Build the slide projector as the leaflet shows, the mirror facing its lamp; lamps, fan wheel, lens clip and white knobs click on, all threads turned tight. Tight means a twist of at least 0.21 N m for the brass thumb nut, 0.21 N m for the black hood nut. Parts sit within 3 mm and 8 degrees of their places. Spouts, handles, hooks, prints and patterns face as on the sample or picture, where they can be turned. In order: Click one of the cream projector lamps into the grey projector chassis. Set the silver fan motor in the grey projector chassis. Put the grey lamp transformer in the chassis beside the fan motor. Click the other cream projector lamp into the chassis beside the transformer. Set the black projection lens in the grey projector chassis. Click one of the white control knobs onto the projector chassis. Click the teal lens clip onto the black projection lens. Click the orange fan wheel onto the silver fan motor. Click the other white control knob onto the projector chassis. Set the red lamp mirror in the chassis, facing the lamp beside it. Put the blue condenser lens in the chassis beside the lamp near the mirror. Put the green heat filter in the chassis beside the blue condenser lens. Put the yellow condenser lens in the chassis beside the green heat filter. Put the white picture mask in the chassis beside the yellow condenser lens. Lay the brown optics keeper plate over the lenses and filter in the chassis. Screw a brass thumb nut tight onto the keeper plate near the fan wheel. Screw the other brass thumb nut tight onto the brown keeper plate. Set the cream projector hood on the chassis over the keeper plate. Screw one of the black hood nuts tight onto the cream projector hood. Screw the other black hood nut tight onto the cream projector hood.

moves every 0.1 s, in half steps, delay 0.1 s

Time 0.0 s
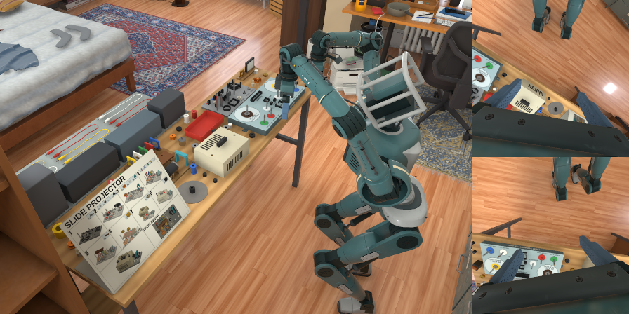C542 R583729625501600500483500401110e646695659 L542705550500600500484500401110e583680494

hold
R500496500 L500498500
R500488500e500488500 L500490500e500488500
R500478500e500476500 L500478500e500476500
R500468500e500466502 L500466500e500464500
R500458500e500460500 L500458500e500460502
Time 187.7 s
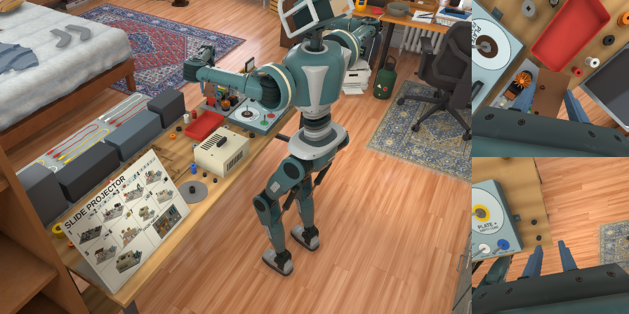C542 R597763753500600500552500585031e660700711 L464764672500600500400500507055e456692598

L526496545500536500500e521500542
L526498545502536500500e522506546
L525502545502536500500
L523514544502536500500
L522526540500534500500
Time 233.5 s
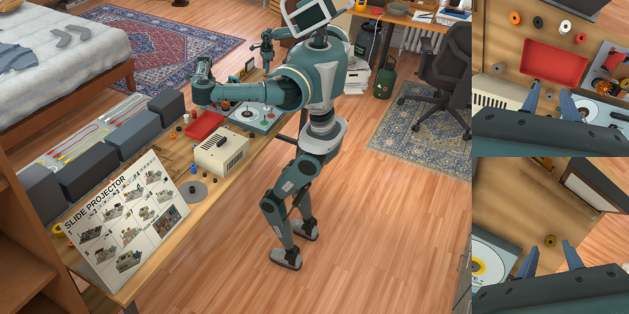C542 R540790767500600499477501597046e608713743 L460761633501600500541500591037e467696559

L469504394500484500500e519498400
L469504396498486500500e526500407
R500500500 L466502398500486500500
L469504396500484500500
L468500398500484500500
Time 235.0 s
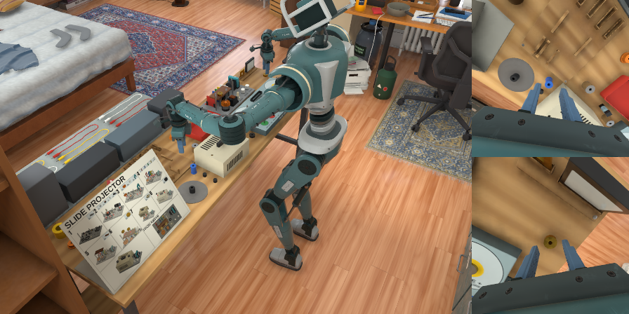C542 R540791767500600499477501597046e608713743 L440763562501600500506500600037e493699510

hold
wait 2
R500514500
R500530500
R500536500500498500500
R500530500
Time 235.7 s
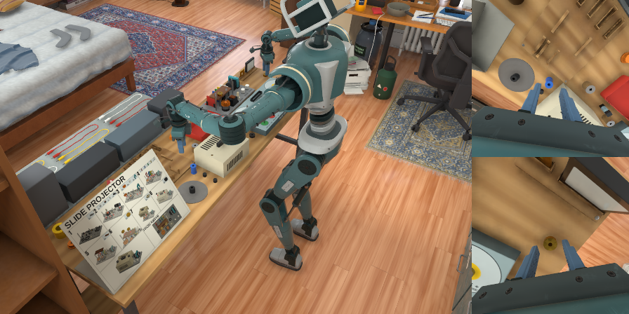C542 R540795767500600499477501597046e607715743 L440763562500600500506500600037e493699510

R500518500
hold
hold
R500498500500500502460
R500498500500500502460
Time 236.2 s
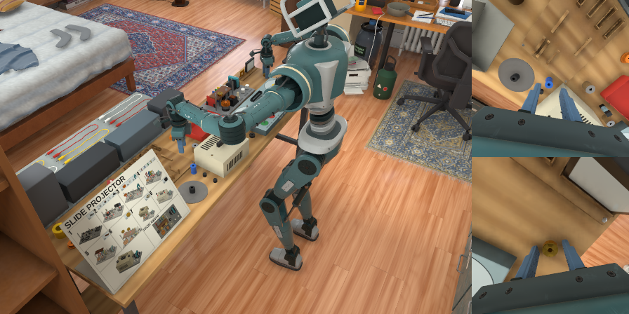C542 R540798767500600499476501597046e606716742 L440763562500600500506500600037e493699510

R500500500500500500460
R500500500500500500464
hold
hold
hold
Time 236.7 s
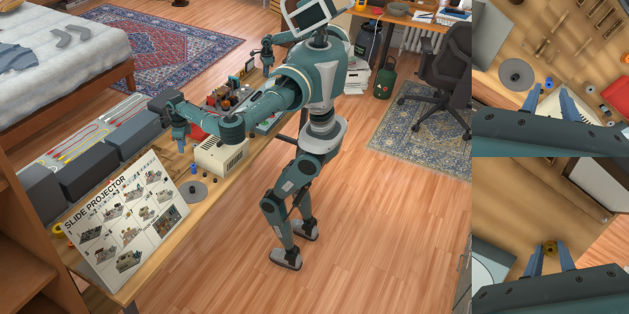C542 R540798767499600499476501597028e607716742 L440763562500600500506500600037e493699510

hold
R498474500
R497448495
R488426481500492500500
R476418464500482500500
R463426446500472500500
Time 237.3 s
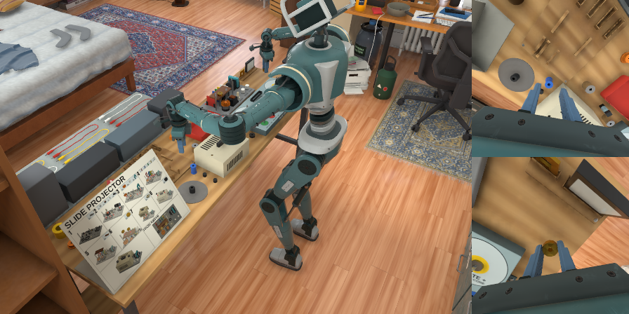C542 R539786764499600499472500596028e609712743 L440763562500600500506500600037e493699510

R456444434500466500500
R451460427499464498500
R451468429500464500500e458492503
R449476429500464500500e461492501
R450480431500464500500
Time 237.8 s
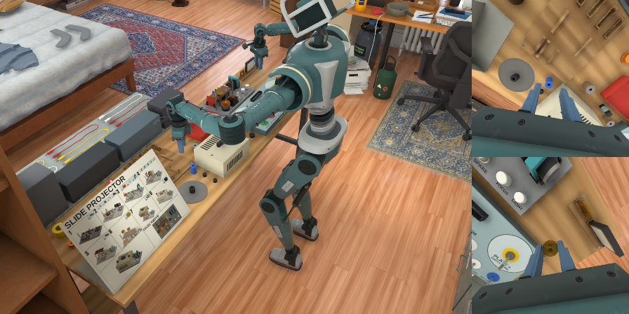C542 R526772745499600500441500581028e601709744 L440763562500600500506500600037e493699510

R448482431498464500500
R448484431498464500500
R448484431500464502500
R448484432500464502500
R446484434500464500500
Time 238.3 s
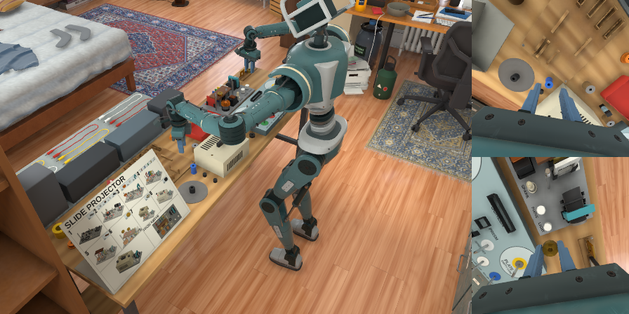C542 R513768726499600499418500557028e587709742 L440763562500600500506500600037e493699510

R444484433500464500500
R443486435500464500500
R443488435500464500500
R442492439500466500500
R438498440500466502500
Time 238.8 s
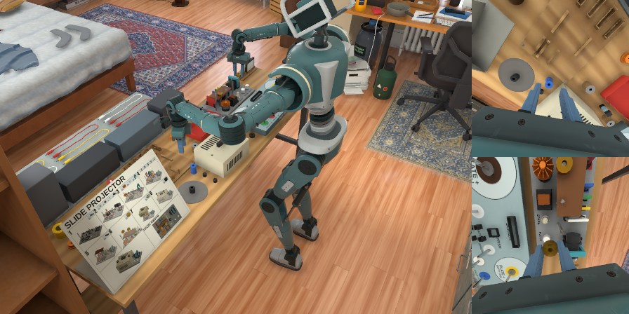C542 R498765709500600499404500527028e568709735 L440763562500600500506500600037e493699510

R435508446500464502500
R437522453500466500500
R454534469500476500500
R473542483500488502500
R490528498500496502500
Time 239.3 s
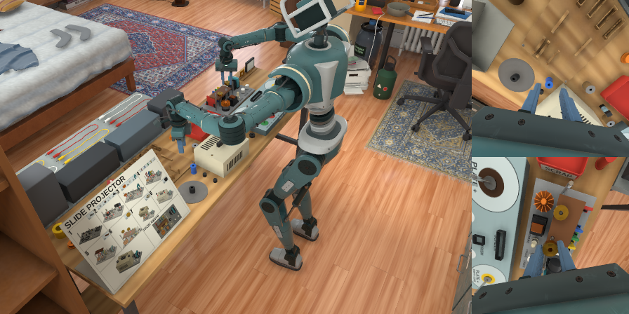C542 R484771698500600499400500502028e555712725 L440763562500600500506500600037e493699510

R498510500
hold
hold
R502506500
R502514500
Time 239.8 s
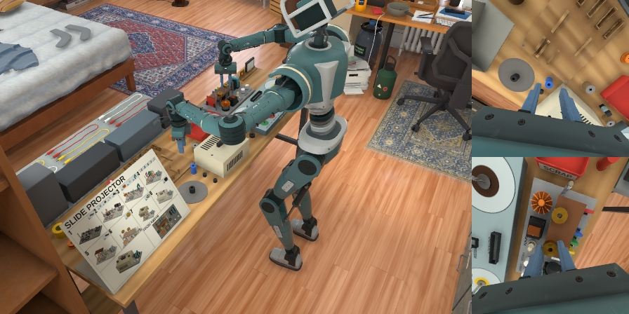C542 R484773698500600498400500502028e555713725 L440763562500600500506500600037e493699510

R502518500
R500516500
R500510500
hold
hold
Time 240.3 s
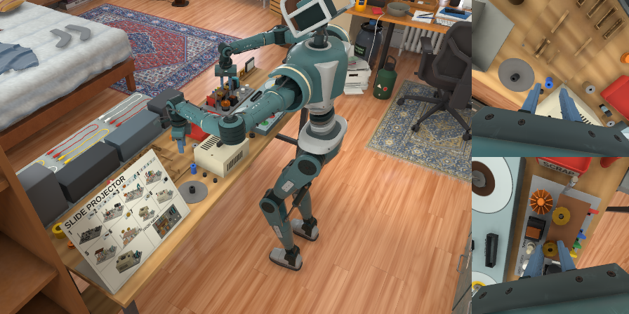C542 R484776698500600498400500502028e555714725 L440763562500600500506500600037e493699510

hold
R500500500500540498508
R500502500500582498500
R500502500500600500500
R500502500500602500500
R500502500499602498500
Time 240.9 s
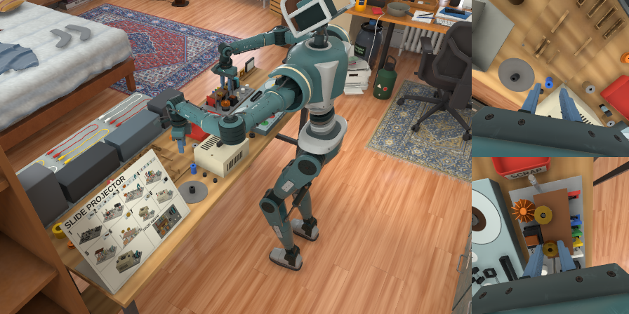C542 R484776698500600499422501563028e555716724 L440763562500600500506500600037e493699510

R500502500499602498500
R500502500500602500500
R500502500500602500500
R500502500500602498500
R500502500500602498500
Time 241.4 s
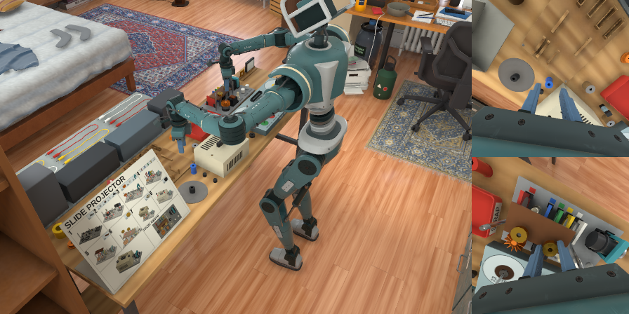C542 R484776698500600499505501600028e555718724 L440763562500600500506500600037e493699510

R500502502500602500500
R500502502500602500500
R500502502500602498500
R500502502500602498500e499502498
R500502502500602498500
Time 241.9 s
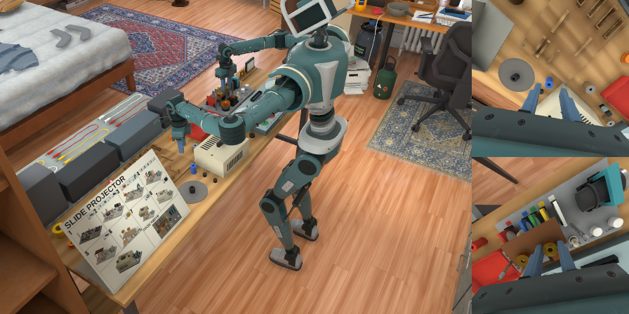C542 R484776697500600499584501555028e555720723 L440763562500600500506500600037e493699510

R500502502500602498500
R500502502500602498500
R500502502500602500500
R501502502500602500500
R501502502500598498500
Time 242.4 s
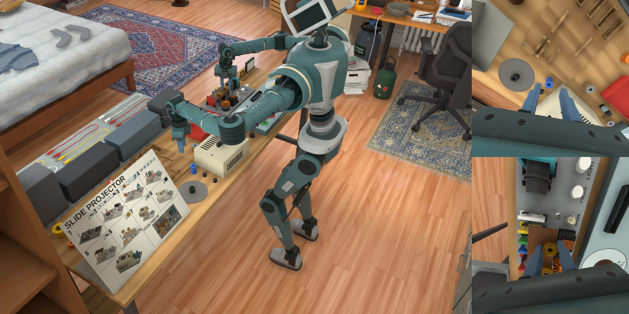C542 R484776697499600499597500474028e555722723 L440763562500600500506500600037e493699510

R501502502500572498500
R501502502500536498510
R501502502500476500507
R500500500500422500500
R499498498500396500500
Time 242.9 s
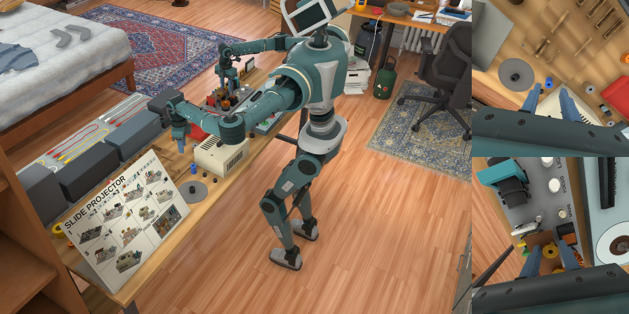C542 R484777698500600499591500458035e556723722 L440763562500600500506500600037e493699511

R499498498500392500500
R500500500500394502500
R500500500500396502500
R500500500500394500500
R500500500500394500500
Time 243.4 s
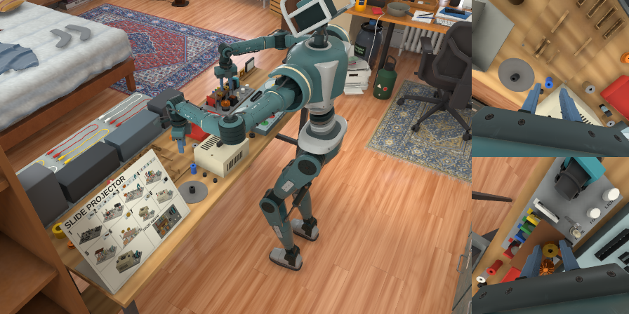C542 R484777698500600499585501553035e555719723 L440763562500600500506500600037e493699510

R500500500500394502500
R500500502500394502500
R500500500500394500500
R500500500500394500500
R500500500500394502500
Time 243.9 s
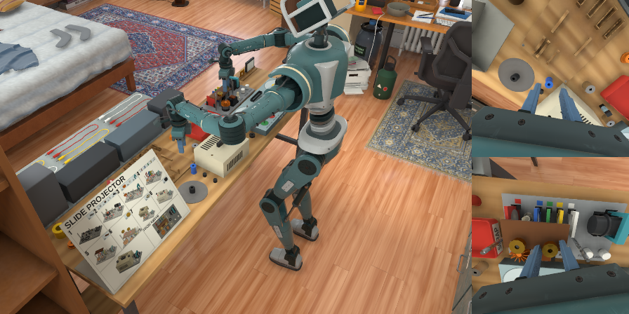C542 R484777698500600499504501600035e555717724 L440763562500600500506500600037e493699510

R500500500500394502500
R500500500500394502500
R500500500500394500500
R500500500500394500500
R500498500500394502500
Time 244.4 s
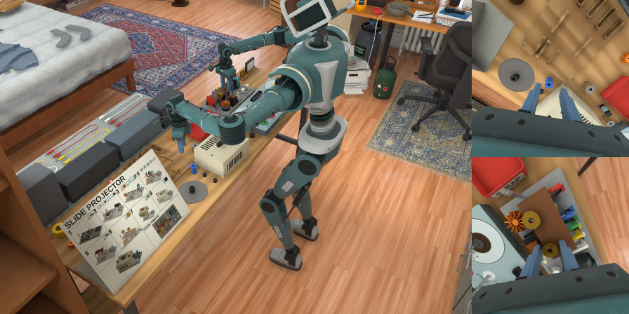C542 R484777698501600498419501559035e554715724 L440763562500600500506500600037e493699510

R500500500500394502500
R500500500500394502500
R500500500500394502500
R502500500502394500500
R500500500502394500500
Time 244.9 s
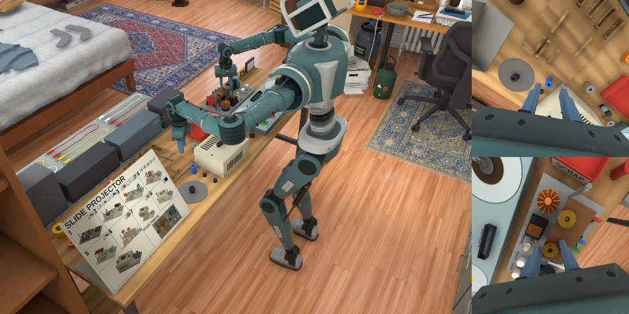C542 R484777698500600498403500476035e554713725 L440763562500600500506500600037e493699510

R498500500500394502500
R500500500500396502500
R502500500500394500500
R500500500500392500500
R500500500500400500490
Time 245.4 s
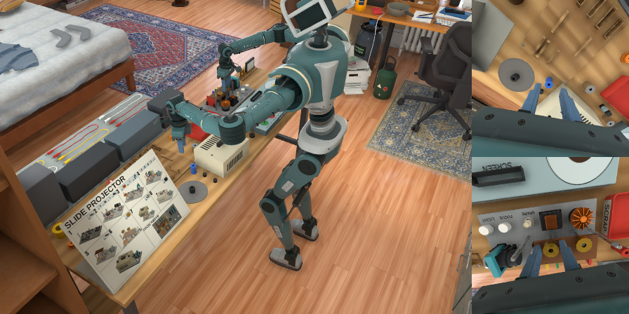C542 R484777698500600499475499403035e554711725 L440763562500600500506500600037e493699510

R500500500500426500500
R500500500500458500500
R500500502500482500500
hold
hold
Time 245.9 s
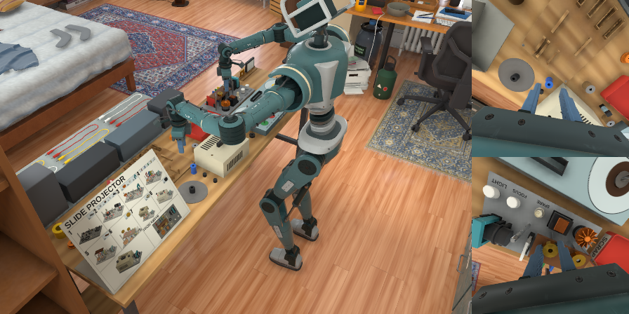C542 R484777698501600498513498401028e554711725 L440763562500600500506500600037e493699510

R500500502502544500500
R500500502500586500500
R500500502500606500500
R500500502500602500500
R500500502500576500500
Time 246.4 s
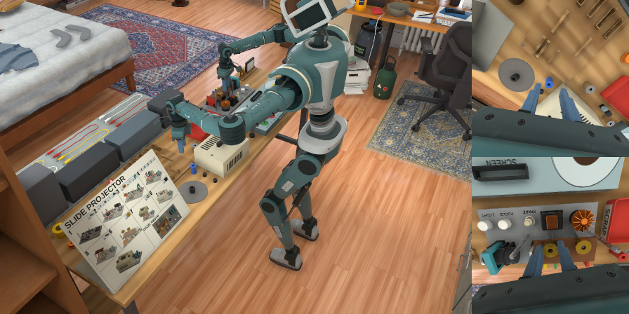C542 R484777698500600499447499415028e554712725 L440763562500600500506500600037e493699510

R500500502500552500500
R500500502500540500500
R500500502500536500500
R500500502500534498500
R500500502500540498500
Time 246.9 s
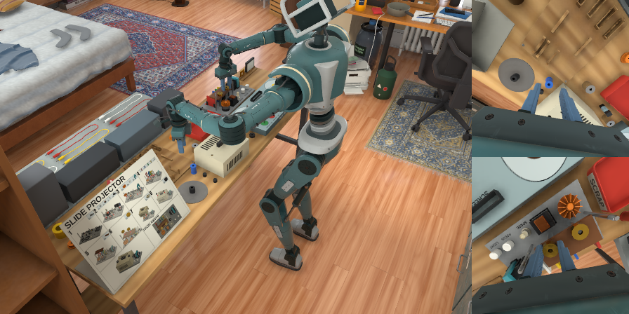C542 R484777698500600499419500442028e554713724 L440763562500600500506500600037e493699510

R500500502500564500500
R500500502500590500500
R500500502500604500500
R500500502500608498500
R500500502500606498500
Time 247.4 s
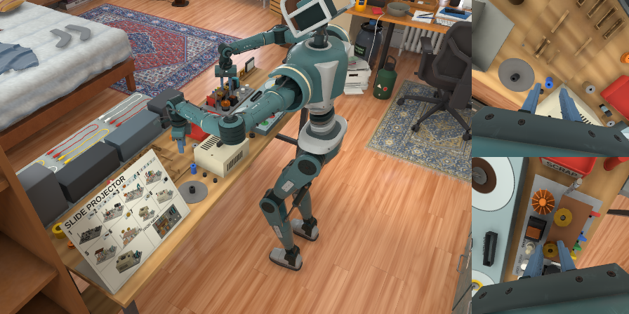C542 R484777698500600499401500517028e554714724 L440763562500600500506500600037e493699510

R500500502500606500500
R500500502500606500500
R500500502500608498500
R500500500500606498500
R500500500500606500500
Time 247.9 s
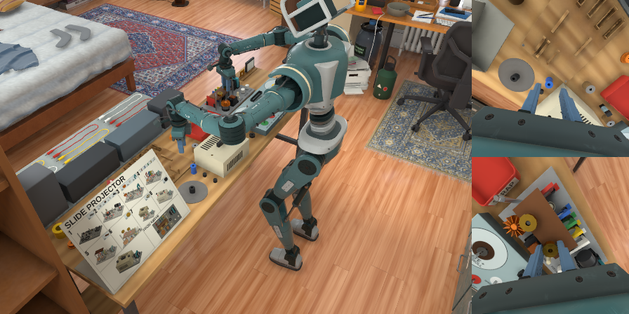C542 R484777698500600499458501591028e555716724 L440763562500600500506500600037e493699510

R500500500500608500500
R500500502498608500500
R500500500499606498500
R500500500500606498500
R500500500500604498500
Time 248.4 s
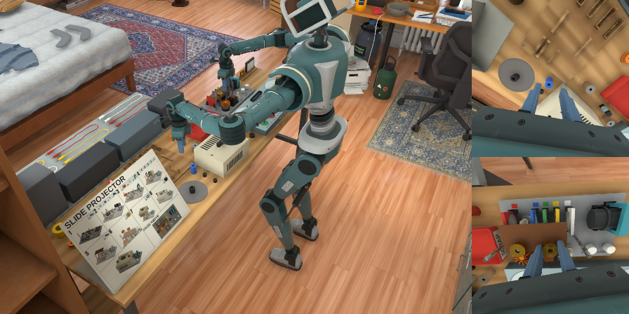C542 R484777698500600499553501585028e555718724 L440763562500600500506500600037e493699510

R500500500500604500500
R500500500500606500500
R502500500500608498500
R502500500500606498500
R502500500500606498500
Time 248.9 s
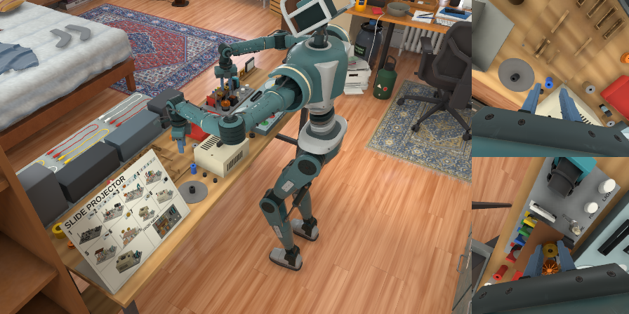C542 R484777698500600499599500513028e555720723 L440763562500600500506500600037e493699510

R500500500498606500500
R500500500498600500500
R502500500500566498500
R502500500500530498500
R502500500500512498500
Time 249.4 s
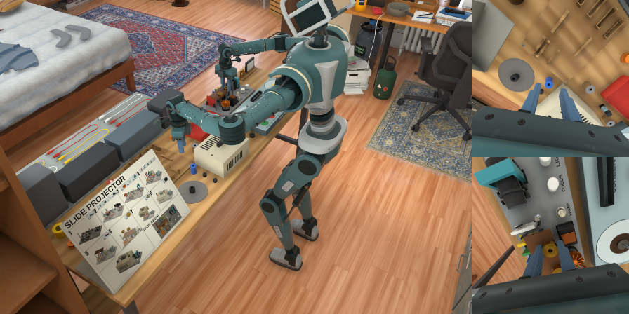C542 R484777698500600499579499439028e556723722 L440763562500600500506500600037e493699510

R500500500500508500500
R500500500500508500500
R502500500500500500508
R502500500500462500500
R500500500500420500500
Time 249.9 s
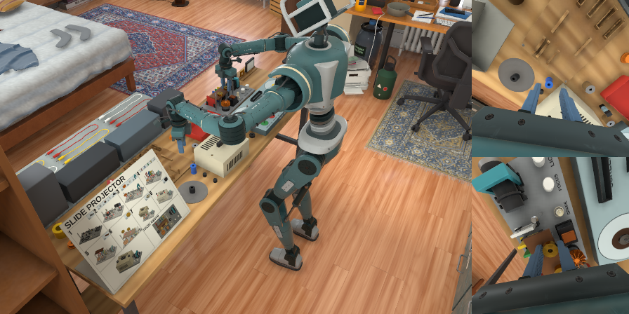C542 R484777698500600499582500443036e556723722 L440763562500600500506500600037e493699510

R498500500500398500500
R500500500500394500500
R500500500500392502500
R500500500500394502500
R500500500500394502500
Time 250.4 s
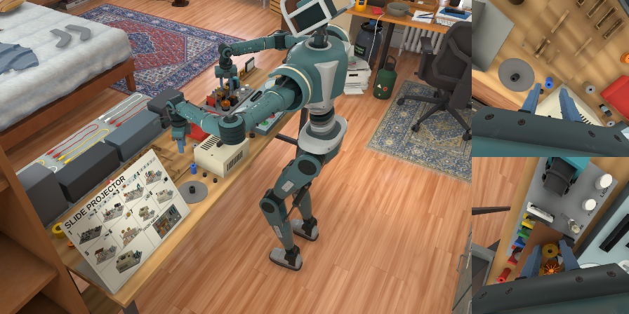C542 R484777698500600499594501535036e555720723 L440763562500600500506500600037e493699510

R500500500500394500500
R500500500500394500500
R500498500500392502500
R500500500500394502500
R500500500500396502500
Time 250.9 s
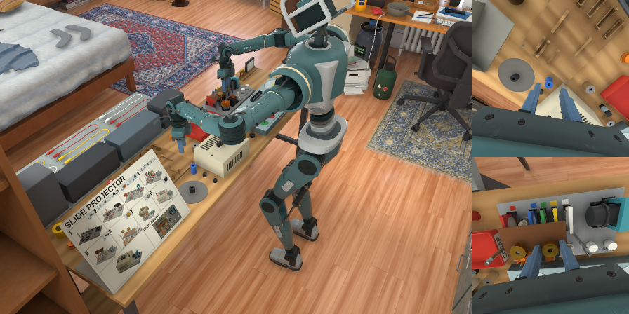C542 R484777698500600498523502597036e555717724 L440763562500600500506500600037e493699510

R500500500501394502500
R500500500501394502500
R500500500500394500500
R500500500500396500500
R498500500500396502500
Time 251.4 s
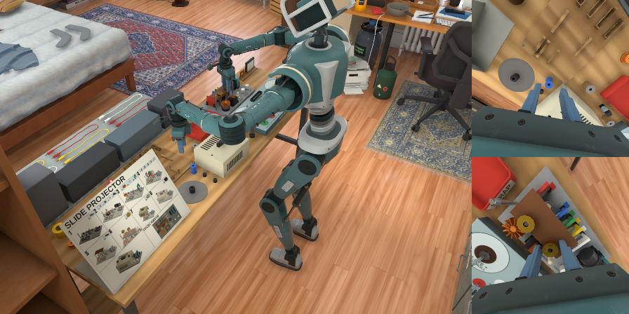C542 R484777698500600499433501574036e555715724 L440763562500600500506500600037e493699510

R500500500500394502500
R500500500500392500500
R500500500500392500500
R500500500500394500500
R501500502500394502500
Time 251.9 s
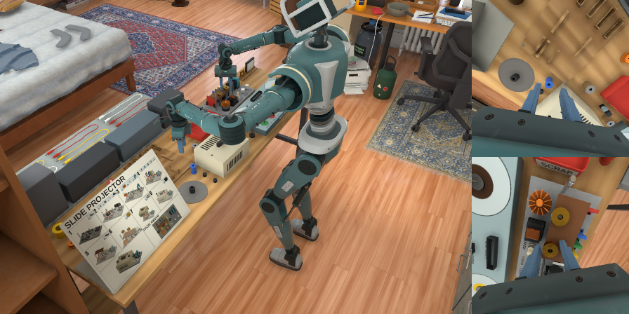C542 R484777698501600498401500486036e554713724 L440763562500600500506500600037e493699510

R500498500500394502500
R500498500501394502500
R498500500501394502500
R500502500500396500500
R500500500500394500500
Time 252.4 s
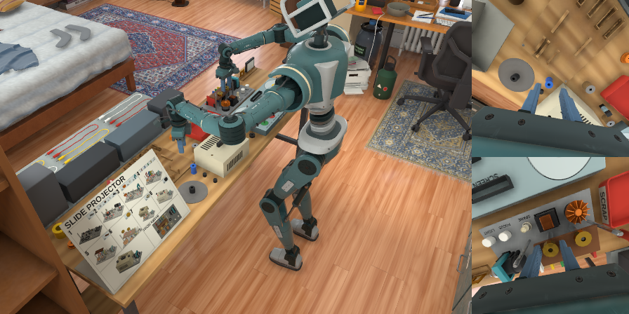C542 R484777698500600499456499410036e554712725 L440763562500600500506500600037e493699510

R500500500500398500490
R500500500500426500500
R500500500500458500500
R500500502500482500500
hold
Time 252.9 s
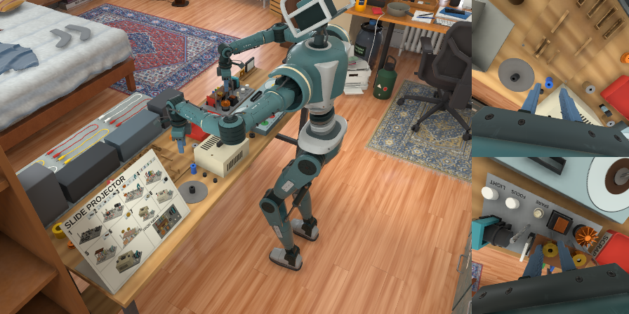C542 R484777698501600498512498401028e554711724 L440763562500600500506500600037e493699510

hold
R500500502500542500500
R500500502500586500500
R500500500500606500500
R500500500500608498500
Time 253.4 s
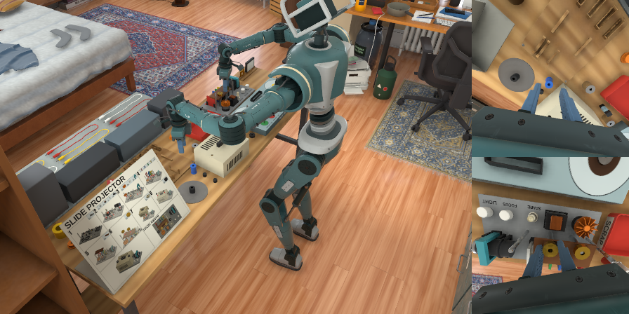C542 R484777698500600499464499407028e554712725 L440763562500600500506500600037e493699510

R500500500500606498500
R500500500500606498500
R500500500500606500500
R500500500500606500500
R500500500500606500500
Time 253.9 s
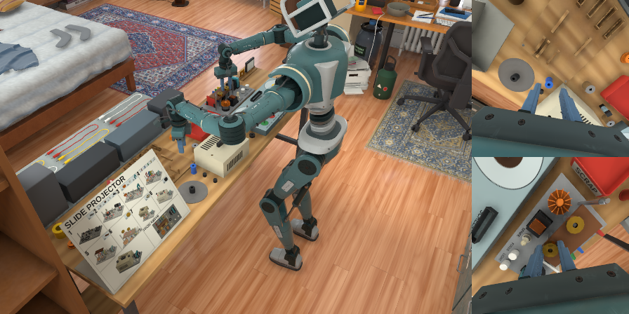C542 R484777698500600499405500468028e554713724 L440763562500600500506500600037e493699510

R500500500500606498500
R500500500500608498500
R500500500500608500500
R500500500500606500500
R500500500498600500500
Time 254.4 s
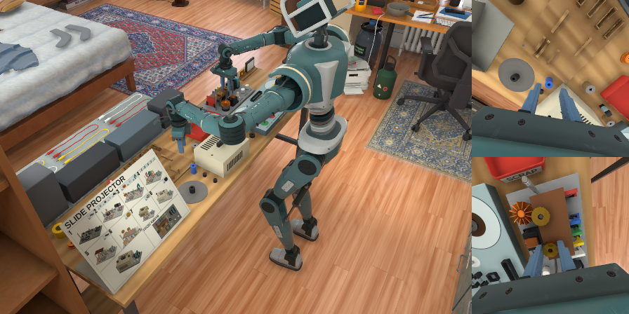C542 R484777698500600499421501561028e554715724 L440763562500600500506500600037e493699510

R500500500498578500500
R500500500500552500500
R500500500500538498500
R500500500500534498500
R500500500500534500500
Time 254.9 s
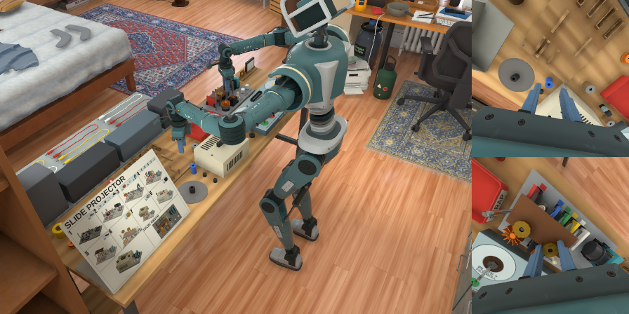C542 R484777698500600499471501596028e555716724 L440763562500600500506500600037e493699510

R500500500500540500500
R500500500500564500500
R500500502500590498500
R500500502499604498500
R500500502500606500500
